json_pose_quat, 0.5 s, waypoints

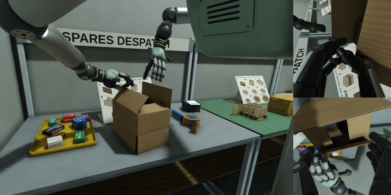R 522 -63 1147, -5 33 -94, -98 15 10, 114, tips 0 -68 146, 23 61 147, 0 63 147, -23 62 147. L 618 6 1101, 2 -95 -30, 1 30 -95, 0, tips 0 -3 141, 23 1 145, 0 -12 150, -23 1 145. Base. Camera -122 407 1247, 79 -55 -25, -56 -83 3
{"right": {"position": [0.522, -0.063, 1.147], "rotation": [0.090, -0.637, 0.752, 0.146], "gripper": 0.114, "thumb": [0.000, -0.068, 0.146], "index": [0.023, 0.061, 0.147], "middle": [0.000, 0.063, 0.147], "ring": [-0.023, 0.062, 0.147]}, "left": {"position": [0.618, 0.006, 1.101], "rotation": [0.012, -0.002, 0.807, -0.590], "gripper": 0.000, "thumb": [0.000, -0.003, 0.141], "index": [0.023, 0.001, 0.145], "middle": [0.000, -0.012, 0.150], "ring": [-0.023, 0.001, 0.145]}, "base": [0.000, 0.000, 0.000]}

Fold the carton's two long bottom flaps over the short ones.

{"right": {"position": [0.525, -0.078, 1.154], "rotation": [0.104, -0.263, 0.863, 0.418], "gripper": 0.079, "thumb": [0.000, -0.052, 0.145], "index": [0.023, 0.041, 0.147], "middle": [0.000, 0.042, 0.147], "ring": [-0.023, 0.041, 0.147]}, "left": {"position": [0.617, 0.004, 1.099], "rotation": [0.012, -0.003, 0.807, -0.590], "thumb": [0.000, -0.001, 0.142], "index": [0.023, -0.002, 0.146], "middle": [0.000, 0.000, 0.145], "ring": [-0.023, -0.001, 0.146]}}
